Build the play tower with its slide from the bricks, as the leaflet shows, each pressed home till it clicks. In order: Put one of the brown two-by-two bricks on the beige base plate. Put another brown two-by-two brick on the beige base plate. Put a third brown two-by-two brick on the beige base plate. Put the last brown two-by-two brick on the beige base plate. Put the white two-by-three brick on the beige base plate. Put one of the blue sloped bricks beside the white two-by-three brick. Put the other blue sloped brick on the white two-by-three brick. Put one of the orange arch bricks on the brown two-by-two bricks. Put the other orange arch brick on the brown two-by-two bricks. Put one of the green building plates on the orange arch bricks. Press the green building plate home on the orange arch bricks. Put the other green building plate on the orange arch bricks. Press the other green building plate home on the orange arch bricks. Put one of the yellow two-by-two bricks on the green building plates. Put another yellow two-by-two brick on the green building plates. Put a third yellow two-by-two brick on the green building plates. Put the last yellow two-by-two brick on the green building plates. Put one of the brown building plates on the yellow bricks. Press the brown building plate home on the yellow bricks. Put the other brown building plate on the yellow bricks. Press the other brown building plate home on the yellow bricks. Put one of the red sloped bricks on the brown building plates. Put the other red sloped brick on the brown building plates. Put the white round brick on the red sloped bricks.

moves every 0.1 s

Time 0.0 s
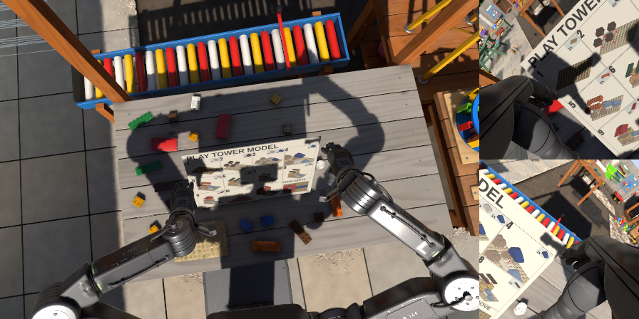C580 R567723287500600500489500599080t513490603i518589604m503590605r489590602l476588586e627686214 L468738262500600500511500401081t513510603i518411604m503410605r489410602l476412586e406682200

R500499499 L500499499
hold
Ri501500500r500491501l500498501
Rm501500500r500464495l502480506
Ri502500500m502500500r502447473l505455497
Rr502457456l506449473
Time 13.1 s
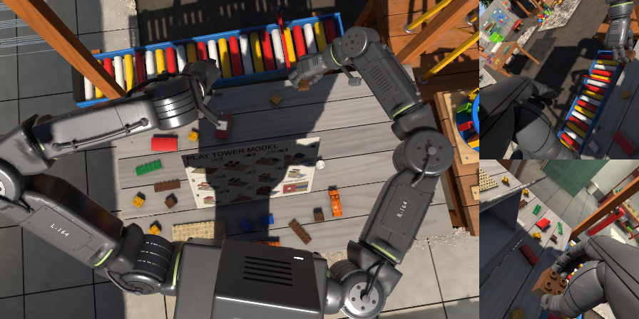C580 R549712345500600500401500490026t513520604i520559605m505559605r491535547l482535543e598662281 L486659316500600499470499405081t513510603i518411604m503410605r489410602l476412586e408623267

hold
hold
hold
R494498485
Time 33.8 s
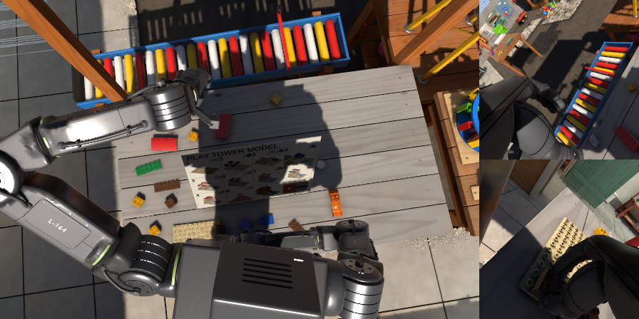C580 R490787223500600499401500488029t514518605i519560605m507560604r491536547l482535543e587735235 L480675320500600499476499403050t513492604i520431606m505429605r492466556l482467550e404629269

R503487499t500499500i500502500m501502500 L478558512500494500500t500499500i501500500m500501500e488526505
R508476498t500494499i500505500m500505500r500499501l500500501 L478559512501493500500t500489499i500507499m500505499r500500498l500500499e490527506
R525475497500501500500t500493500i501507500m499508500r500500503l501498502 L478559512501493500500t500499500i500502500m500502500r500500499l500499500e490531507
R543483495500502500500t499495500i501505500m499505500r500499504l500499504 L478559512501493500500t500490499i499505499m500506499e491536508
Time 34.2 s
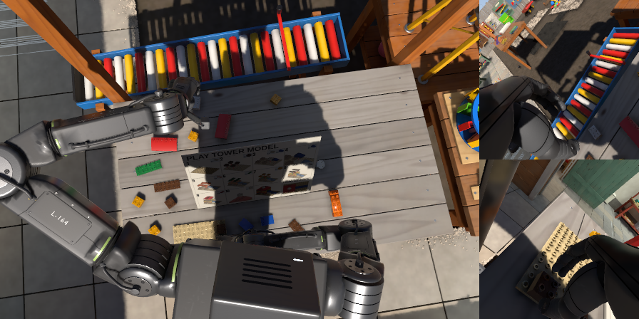C580 R493781223500600499401500488039t514513604i519565605m507565605r491536548l482534544e590734235 L472697324500600499484499401037t513485604i520435605m505434605r492466555l482467549e399639271

R558490493500503500500i501502500m499502500l500499503 L478559512500493500500t500503500i500498500m500499500r500500501l500500501e491539507
R564492492t499500500r501498503 L479559512500493501500e491541506
R564493492500502500500r500499504l500500501 L478559512501493501500e494535505
R561494493500502500500t500501500m499500500r500499503l501500501 L477559512501493500500e498534505
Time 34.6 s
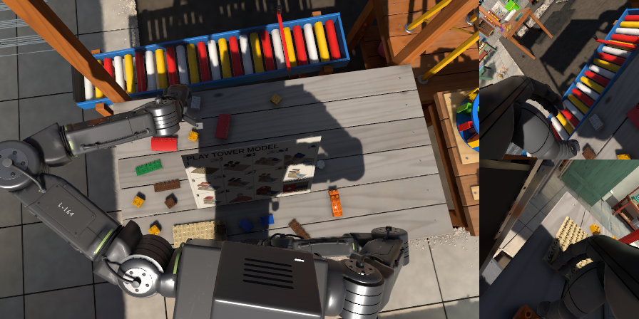C580 R514777221499600500400499491043t513511604i520567605m506567605r492534553l482533547e611722229 L464718329500600499493499400040t513487604i520434605m505433605r492466556l482467550e396653273

R553498494500502500500l501500501 L477558513501493500500e497533503
R543500494500502500500r500500501l500500501 L477559513500493500500e500530505
R527501496r500500501l500500501 L477559513501493500500
R513501498l500500501 L477558513501493500500
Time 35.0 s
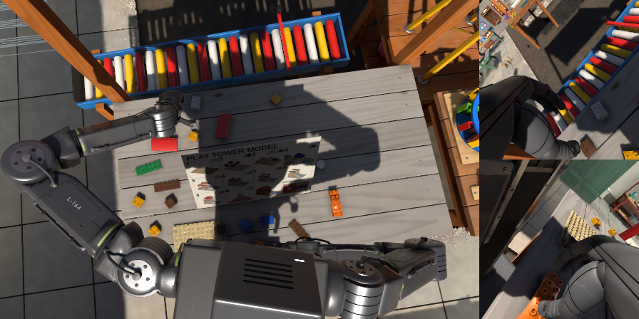C580 R530777219499600500400499493042t513512604i520567605m505567605r491534555l482533548e624709223 L455739334500600499501499400041t513487604i520433605m505433605r492466556l482467550e396663275

Rl500500501 L477558513501493500500
Rl500500501 L477557513501493500500e511524511
L478555513501493500500
Rl501500501 L481550512501494500500
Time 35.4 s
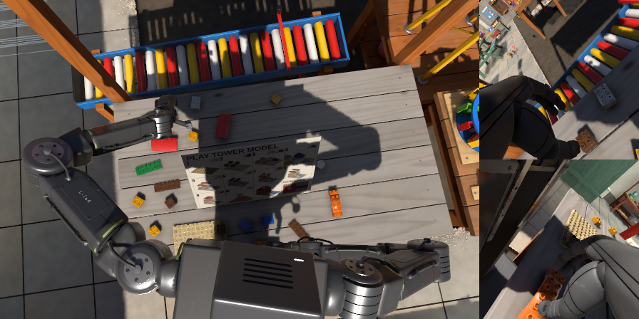C580 R531777219499600500400499493042t513512604i520567605m505567605r491534555l482533549e624708223 L448758338500600499509499400041t513487604i520433605m505433605r492466556l482467550e400672278

L483544511501495500500
L486538509501495500500
L489530507
L492523505500497500500
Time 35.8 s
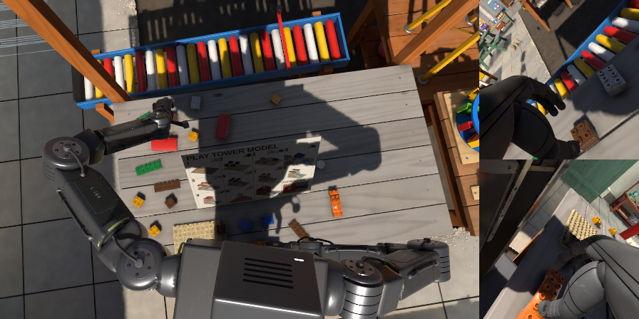C580 R531777219499600499400499493042t513512604i520567605m505567605r491534555l482533550e624708223 L441775342500600500515500401041t513487604i520433605m505433605r492466556l482467550e404681280

L496514502
hold
hold
hold
hold
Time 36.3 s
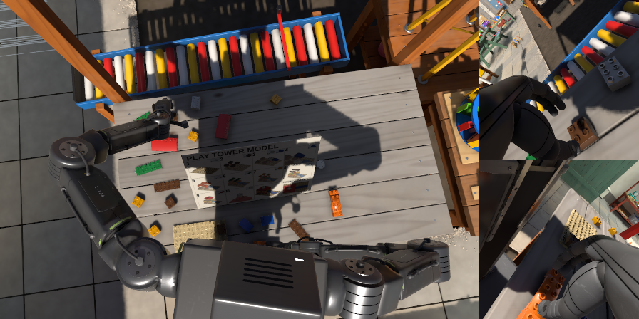C580 R531777219499600499400499493042t513512604i520567605m505567605r491534555l482533550e624708223 L440779343500600500517499401041t513487604i520433605m505433605r492466556l482467550e405683281

hold
hold
hold
L500498499
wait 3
L501508499501500500500e506504504
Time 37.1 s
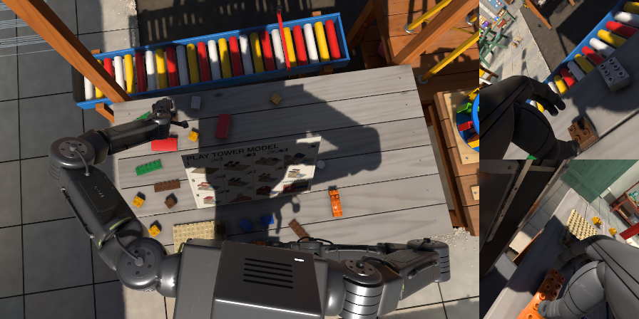C580 R531777219499600499400499493042t513512604i520567605m505567605r491534555l482533550e624708223 L440779343500600500517500401041t513487604i520433605m505433605r492466556l482467550e405683281

L501517499
L501523499
L500522500t500497500i500502500m500502500
L500516500t500495500i500505500m500504500
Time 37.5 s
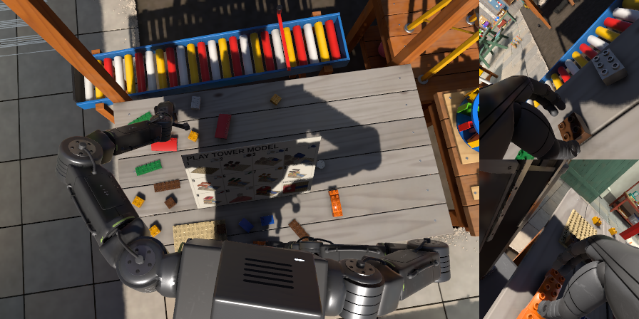C580 R531777219499600499400499493042t513512604i520567605m505567605r491534555l482533550e624708223 L441786343500600500517500401041t513487604i520434605m505433605r492466556l482467550e408687282

L500510499m500504500
L500505499t500496500i500504500m500504500
Lt500496500i500504500m500504500
L500500499i500504500m500504500
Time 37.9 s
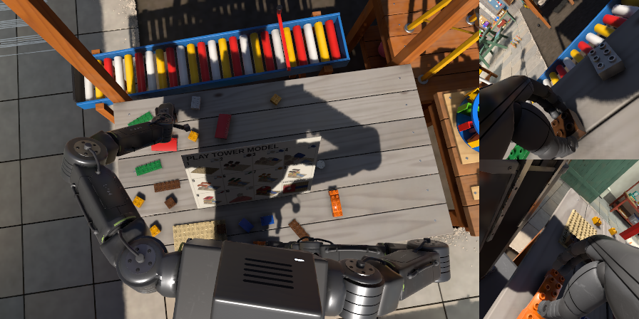C580 R531777219499600499400499493042t513512604i520567605m505567605r491534555l482533550e624708223 L441789343500600500517500401030t513482604i520439605m505439605r492466556l482467550e409689282

Lt500502500i500504500m500504500
Lt500497500i500501500m500501500
Lt501489498i500503499m500503499r500500498l500500498
Lt501481495i499505498m500505498
